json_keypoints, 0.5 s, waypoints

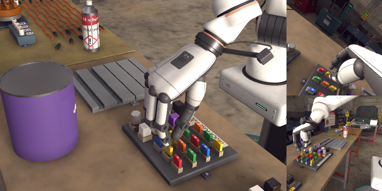R 638 244 68, 6 -1 -100, 100 -1 6, 3, tips 21 55 177, 34 85 179, 9 73 178, -14 57 94, -30 55 85. Base. Camera 1001 733 532, -43 -74 -52, -87 50 2
{"arm": {"points": [631.1, 245.2, 188.3, 626.5, 243.8, 67.8, 649.5, 243.6, 69.1], "thumb": [21.5, 55.0, 177.0], "index": [33.6, 85.2, 178.8], "middle": [9.1, 73.5, 178.1], "ring": [-13.9, 57.0, 94.2], "little": [-29.9, 55.4, 84.7]}, "base": [0.0, 0.0, 0.000]}

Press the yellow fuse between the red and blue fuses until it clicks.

{"arm": {"points": [631.1, 244.9, 188.1, 628.3, 243.7, 67.7, 648.2, 243.5, 68.9], "thumb": [22.0, 64.5, 174.0], "index": [33.2, 73.8, 176.9], "middle": [8.6, 68.9, 176.1], "ring": [-13.9, 57.5, 92.2], "little": [-29.6, 55.4, 83.2]}, "base": [-0.4, 0.0, 0.000]}
